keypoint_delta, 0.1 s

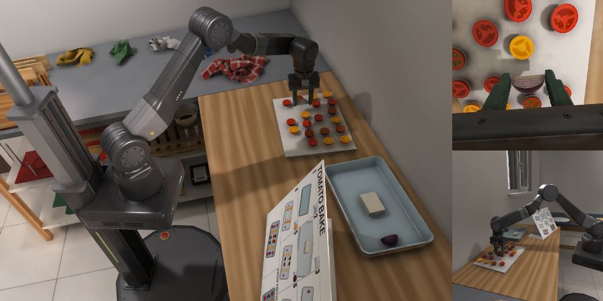R 190 873 1096, 0 100 0, -100 0 0, 47. Base. Camera 938, -9 71 70, 99 13 0

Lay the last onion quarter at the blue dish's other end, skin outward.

R499500499496500500505500500 B500500500
